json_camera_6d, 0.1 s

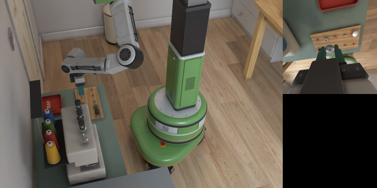R -323 -18 1867, 0 73 69, -25 -66 70, 31. Base. Camera 2128, 0 -73 -69
{"arm": {"position": [-0.323, -0.018, 1.867], "rotation": [-0.968, 0.169, -0.184, -0.250, -0.664, 0.705], "gripper": 0.031}, "base": [0.000, 0.000, 0.000]}

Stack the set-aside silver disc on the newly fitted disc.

{"arm": {"position": [-0.317, -0.029, 1.811], "rotation": [-0.968, 0.171, -0.182, -0.250, -0.665, 0.704], "gripper": 0.026}, "base": [0.000, 0.000, 0.000]}
